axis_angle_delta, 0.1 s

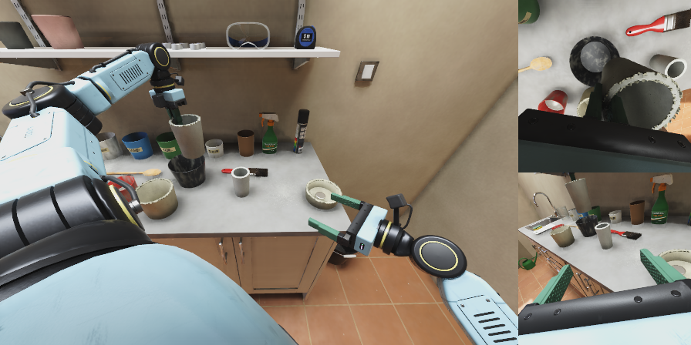R 414 139 166, 0 98 -20, 100 0 -1, 110. L 308 688 264, 3 -7 -100, 26 -96 8, 10. Camera 83 61 526, 56 54 -63, 70 -72 0

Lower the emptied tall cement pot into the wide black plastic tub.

right position: 0.0 -0.1 0.0; rotation: 0.93 -0.32 -0.18 0.1; gripper: 11.0
left position: -1.6 3.6 -1.4; rotation: -0.12 0.10 0.99 0.4; gripper: 0.0
